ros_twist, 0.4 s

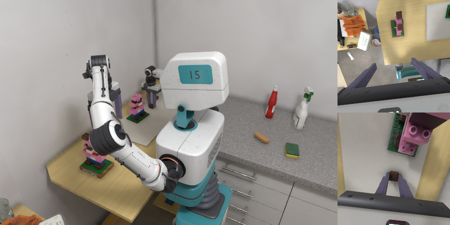R 552 -522 26, 0 0 -100, 100 -3 0, 30. L 331 173 379, 0 0 -100, 0 -100 0, 128. Base. Camera -286 838 1004, 39 -74 -55, -89 -46 0

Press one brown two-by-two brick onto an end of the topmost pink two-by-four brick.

right_twist: {linear: {x: 0.001, y: 0.004, z: 0.098}, angular: {x: 0.00, y: 0.00, z: -0.32}}
right_gripper: {position: 0.021}
left_twist: {linear: {x: 0.000, y: 0.000, z: 0.000}, angular: {x: 0.00, y: 0.00, z: 0.00}}
left_gripper: {position: 0.128}
cmd_vel: {linear: {x: 0.000, y: 0.000}, angular: {z: 0.000}}
